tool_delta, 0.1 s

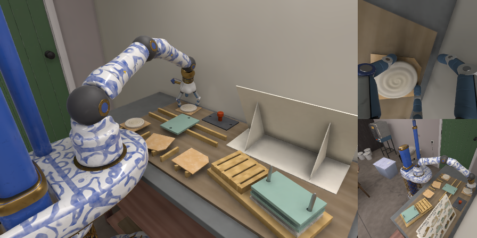R 30 538 1213, -2 94 33, 84 -16 52, 94, tips 0 -55 147, 47 27 147, -47 28 147. Base. Camera 1360, -2 47 88, 100 4 0

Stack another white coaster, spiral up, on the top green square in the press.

R484491494500500500501t500500500i500500500m500500500 B500500500
